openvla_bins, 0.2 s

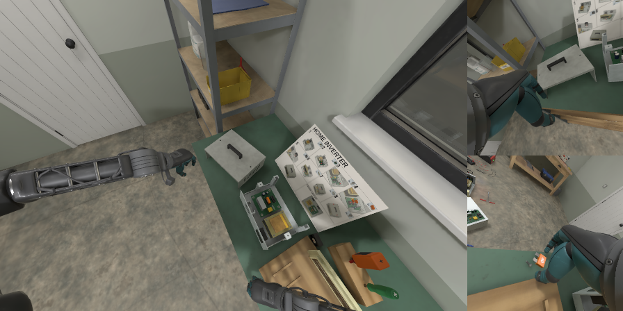R 100 515 613, 2 40 92, -99 -11 7, 31, tips 15 15 124, 15 79 125, 6 43 74, -10 40 66. L -189 56 659, 0 52 85, -52 73 -44, 26, tips 15 -18 124, 15 -75 126, 7 -43 74, -10 -41 66. Base. Head 11 59. Camera 824, 0 -52 -86

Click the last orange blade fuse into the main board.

128 129 129 128 128 128 81 128 128 128 128 128 128 128 128 128 128 128 128 128 128 128 128 128 128 70 128 128 128 128 128 128 128 128 128 128 128 128 128 128 128 128 128
